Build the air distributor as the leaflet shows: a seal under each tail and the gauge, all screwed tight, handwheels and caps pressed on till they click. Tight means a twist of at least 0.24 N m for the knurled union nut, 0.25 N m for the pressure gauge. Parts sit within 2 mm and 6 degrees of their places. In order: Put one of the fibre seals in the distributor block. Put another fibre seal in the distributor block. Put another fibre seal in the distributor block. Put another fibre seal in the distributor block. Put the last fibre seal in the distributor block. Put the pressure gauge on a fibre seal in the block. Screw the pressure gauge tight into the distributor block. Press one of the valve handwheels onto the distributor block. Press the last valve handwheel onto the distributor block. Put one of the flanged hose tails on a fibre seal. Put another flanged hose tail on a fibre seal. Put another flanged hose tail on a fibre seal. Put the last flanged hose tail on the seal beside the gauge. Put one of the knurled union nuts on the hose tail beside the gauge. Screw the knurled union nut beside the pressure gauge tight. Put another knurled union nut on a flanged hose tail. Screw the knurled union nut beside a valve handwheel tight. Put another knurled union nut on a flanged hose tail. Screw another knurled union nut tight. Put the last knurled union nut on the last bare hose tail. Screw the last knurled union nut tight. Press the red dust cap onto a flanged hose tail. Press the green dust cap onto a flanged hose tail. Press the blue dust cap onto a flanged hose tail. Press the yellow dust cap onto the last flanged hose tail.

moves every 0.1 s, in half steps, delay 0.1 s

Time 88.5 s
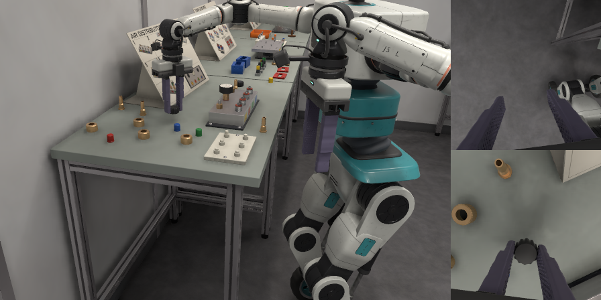C526 R460627583499600500577501563035e513550636 L546598435499600500485500599068e612554407

R587456509501478498500
R589460510501480498500
R589462510501476498500
R587464509499474496500
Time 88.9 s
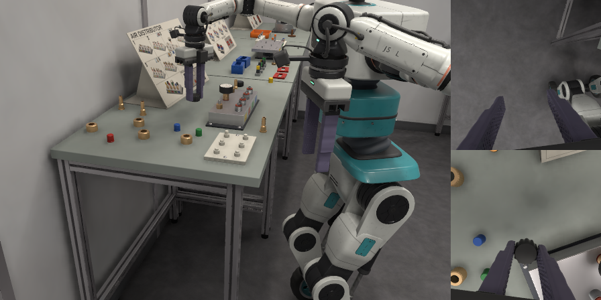C526 R478616585498600500566501575035e520545648 L546598435500600500485500599068e612554407

R579474507499482496500
R564484507501492498500
R538500504501496498500
R515512500
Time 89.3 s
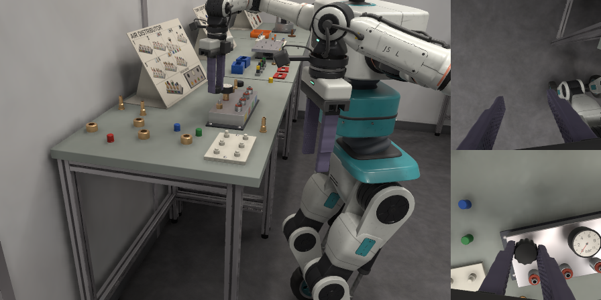C526 R495611587499600499556501583035e527543656 L546598435500600500485500599068e612554407

R502512499
hold
hold
R500516500
